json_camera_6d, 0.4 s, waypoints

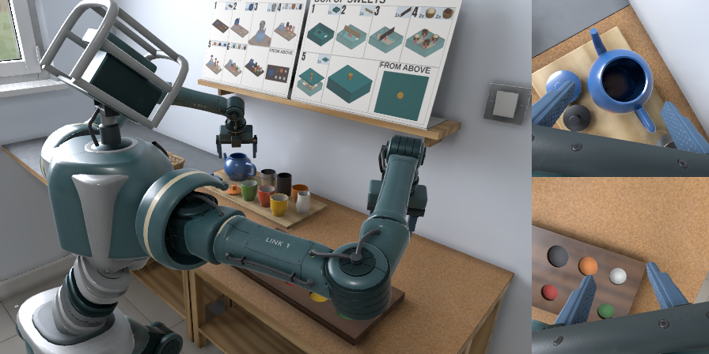R 270 118 904, 5 78 62, 97 11 -22, 65. L -101 -82 1481, -1 66 76, 100 -1 3, 110. Base. Camera 631, 1 -92 -40
{"right": {"position": [0.270, 0.118, 0.904], "rotation": [0.240, -0.612, 0.754, 0.970, 0.110, -0.219], "gripper": 0.065}, "left": {"position": [-0.101, -0.082, 1.481], "rotation": [-0.030, -0.755, 0.655, 0.999, -0.015, 0.029], "gripper": 0.110}, "base": [0.000, 0.000, 0.000]}

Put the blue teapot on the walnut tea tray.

{"right": {"position": [0.270, 0.118, 0.904], "rotation": [0.239, -0.612, 0.754, 0.970, 0.110, -0.218], "gripper": 0.065}, "left": {"position": [-0.101, -0.029, 1.540], "rotation": [-0.029, -0.755, 0.655, 1.000, -0.014, 0.028], "gripper": 0.110}, "base": [0.000, 0.000, 0.000]}
